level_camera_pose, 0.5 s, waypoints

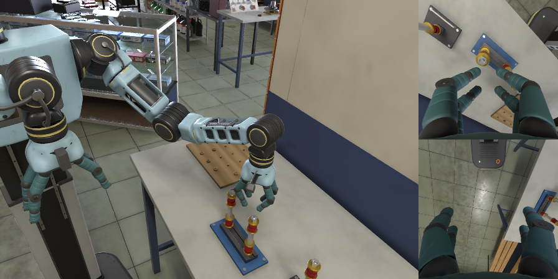R -252 410 407, 0 100 0, 74 0 67, 112, tips 19 -66 131, 19 66 131, -19 66 131, -19 -66 131. L 142 589 574, 0 100 0, -92 0 39, 24, tips 19 20 131, 19 -20 131, -19 -20 131, -19 19 131. Base. Camera 802, 2 57 82, 100 -3 0
R437602352500600500574500567112t500500500i500500500m500500500r500500500 L535647393500600500408500539024t500500500i500500500m500500500r500500500 B500500500

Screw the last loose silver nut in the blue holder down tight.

L521646409500600500429500430024i500499500m500501500
